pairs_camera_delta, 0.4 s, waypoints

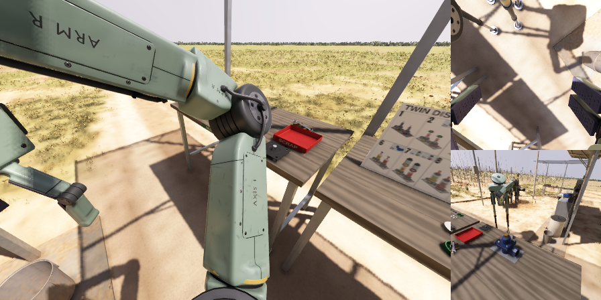R -237 89 190, 0 81 58, -100 0 -1, 120. Base. Camera 464, 0 -81 -58

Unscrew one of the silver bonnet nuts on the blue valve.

position x=+0 y=+0 z=+0 | base forward=+111 left=+46 turn_left=-0.4
